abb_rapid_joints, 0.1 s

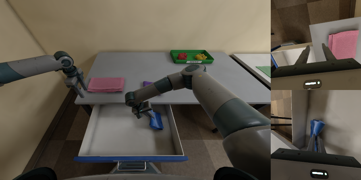R joints 78 9 -117 102 -104 99 -80, 464 -119 747, 0 -56 -83, 0 83 -56, 8. L joints 87 58 -95 106 86 -83 -42, 574 362 892, 0 0 -100, 100 0 0, 56. Torso joints 701. Base. Head 0 49. Camera 134 2 1424, 66 0 -75, 0 -100 0
T_ROB_R: MoveAbsJ [77.9,9.3,-116.6,102.5,-103.6,98.9,-80.3], vmax, fine, tool0;
T_ROB_R: g_MoveTo 8.1;
T_ROB_L: MoveAbsJ [86.6,58.3,-95.3,106.2,85.5,-82.6,-41.8], vmax, fine, tool0;
T_ROB_L: g_MoveTo 55.7;
Set_torso [701.4];
Set_base [0.0,0.0,0.0];
Set_head [-0.1,48.7];

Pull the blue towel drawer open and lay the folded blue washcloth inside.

T_ROB_R: MoveAbsJ [76.4,8.4,-116.4,100.3,-105.0,96.9,-81.2], vmax, fine, tool0;
T_ROB_R: g_MoveTo 4.1;
Set_base [-0.1,0.0,0.0];
